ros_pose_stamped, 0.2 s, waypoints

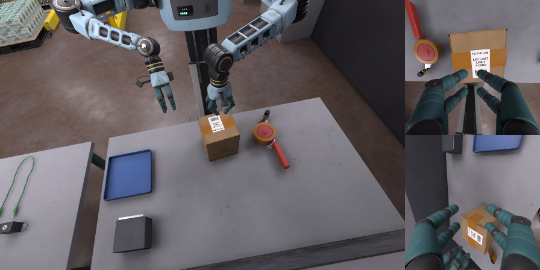R 510 -122 282, 61 18 -77, -73 -22 -64, 47, tips 19 -31 131, 19 31 131, -19 32 131, -19 -32 131. L 519 79 259, 1 -1 -100, 16 -99 1, 15, tips 19 15 131, 19 -16 131, -19 -16 130, -19 16 131. Base. Camera 981 70 817, -52 -9 -85, 0 99 -11
right_pose: {position: {x: 0.5104, y: -0.1221, z: 0.2817}, orientation: {x: -0.754, y: 0.561, z: -0.205, w: 0.272}}
right_gripper: {position: 0.0467}
right_thumb: {thumb_x: 0.0187, thumb_y: -0.0314, thumb_z: 0.1309}
right_index: {index_x: 0.0186, index_y: 0.0315, index_z: 0.1313}
right_middle: {middle_x: -0.0186, middle_y: 0.0316, middle_z: 0.1309}
right_ring: {ring_x: -0.0186, ring_y: -0.0315, ring_z: 0.1310}
left_pose: {position: {x: 0.5194, y: 0.0790, z: 0.2593}, orientation: {x: 0.997, y: 0.082, z: 0.004, w: 0.003}}
left_gripper: {position: 0.0149}
left_thumb: {thumb_x: 0.0186, thumb_y: 0.0153, thumb_z: 0.1311}
left_index: {index_x: 0.0186, index_y: -0.0158, index_z: 0.1312}
left_middle: {middle_x: -0.0186, middle_y: -0.0155, middle_z: 0.1305}
left_ring: {ring_x: -0.0186, ring_y: 0.0159, ring_z: 0.1310}
base: {forward: 0.0000, left: 0.0000, turn_left: 0.000}

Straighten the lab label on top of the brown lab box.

right_pose: {position: {x: 0.5103, y: -0.1217, z: 0.2817}, orientation: {x: -0.755, y: 0.561, z: -0.206, w: 0.271}}
right_gripper: {position: 0.0463}
right_thumb: {thumb_x: 0.0187, thumb_y: -0.0319, thumb_z: 0.1312}
right_index: {index_x: 0.0186, index_y: 0.0311, index_z: 0.1312}
right_middle: {middle_x: -0.0186, middle_y: 0.0322, middle_z: 0.1310}
right_ring: {ring_x: -0.0186, ring_y: -0.0314, ring_z: 0.1310}
left_pose: {position: {x: 0.4941, y: 0.1277, z: 0.2835}, orientation: {x: 0.997, y: 0.082, z: 0.000, w: 0.002}}
left_gripper: {position: 0.0150}
left_thumb: {thumb_x: 0.0186, thumb_y: 0.0157, thumb_z: 0.1311}
left_index: {index_x: 0.0186, index_y: -0.0159, index_z: 0.1313}
left_middle: {middle_x: -0.0186, middle_y: -0.0155, middle_z: 0.1315}
left_ring: {ring_x: -0.0186, ring_y: 0.0160, ring_z: 0.1317}
base: {forward: 0.0000, left: 0.0001, turn_left: 0.000}
